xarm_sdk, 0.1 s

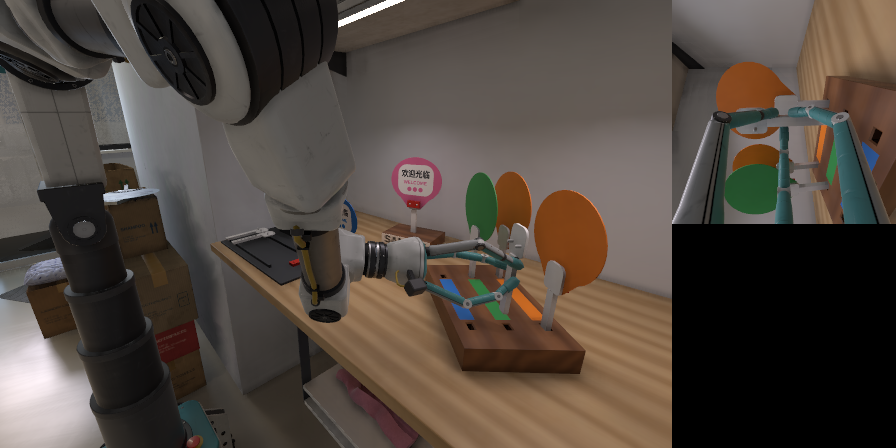R 505 -623 972, 73 -68 -11, 27 43 -86, 20, tips 0 -16 199, 13 7 199, -16 10 200. Base. Camera 5 -786 1209, 61 73 -31, 76 -65 -4
arm.set_servo_cartesian([504.7, -623.3, 972.3, -97.4, 29.5, -136.7])
arm.set_gripper_position(97)
arm.move_thumb(0.0, -16.0, 199.0)
arm.move_index(12.8, 6.6, 199.1)
arm.move_middle(-16.2, 9.7, 199.9)
base.move(0.0, 0.0, 0.0)

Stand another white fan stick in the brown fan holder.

arm.set_servo_cartesian([504.0, -634.6, 963.5, -95.3, 30.4, -136.9])
arm.set_gripper_position(78)
arm.move_thumb(0.0, -15.0, 199.0)
arm.move_index(12.1, 7.1, 199.0)
arm.move_middle(-13.0, 7.8, 198.9)
base.move(0.1, 0.0, 0.0)
